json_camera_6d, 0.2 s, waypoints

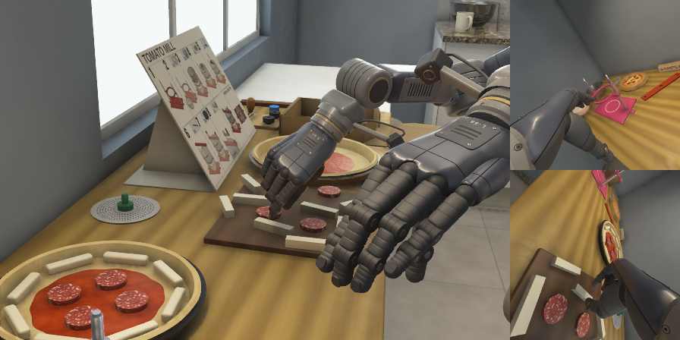R 43 60 1000, -37 75 54, -56 28 -78, 14, tips 15 26 124, 15 67 125, 6 44 75, -10 40 66, -21 39 59. L 98 75 486, -38 91 15, 68 17 71, 96, tips 15 12 123, 21 -106 124, 4 -106 125, -13 -107 122, -28 -104 102. Base. Camera 1322, 2 -94 -35
{"right": {"position": [0.043, 0.060, 1.000], "rotation": [0.739, 0.593, -0.318, -0.561, 0.281, -0.779], "gripper": 0.014, "thumb": [0.015, 0.026, 0.124], "index": [0.015, 0.067, 0.125], "middle": [0.006, 0.044, 0.075], "ring": [-0.010, 0.040, 0.066], "little": [-0.021, 0.039, 0.059]}, "left": {"position": [0.098, 0.075, 0.486], "rotation": [-0.625, -0.376, 0.684, 0.681, 0.165, 0.713], "gripper": 0.096, "thumb": [0.015, 0.012, 0.123], "index": [0.021, -0.106, 0.124], "middle": [0.004, -0.106, 0.125], "ring": [-0.013, -0.107, 0.122], "little": [-0.028, -0.104, 0.102]}, "base": [0.000, 0.000, 0.000]}

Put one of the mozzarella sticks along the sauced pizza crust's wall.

{"right": {"position": [0.043, 0.061, 0.999], "rotation": [0.744, 0.591, -0.312, -0.554, 0.283, -0.783], "gripper": 0.014, "thumb": [0.015, 0.026, 0.124], "index": [0.015, 0.067, 0.125], "middle": [0.006, 0.044, 0.075], "ring": [-0.010, 0.040, 0.066], "little": [-0.021, 0.039, 0.059]}, "left": {"position": [0.098, 0.074, 0.487], "rotation": [-0.630, -0.379, 0.678, 0.675, 0.164, 0.719], "gripper": 0.096, "thumb": [0.015, 0.012, 0.123], "index": [0.021, -0.106, 0.124], "middle": [0.004, -0.106, 0.125], "ring": [-0.013, -0.107, 0.122], "little": [-0.028, -0.104, 0.102]}, "base": [-0.001, -0.001, 0.000]}
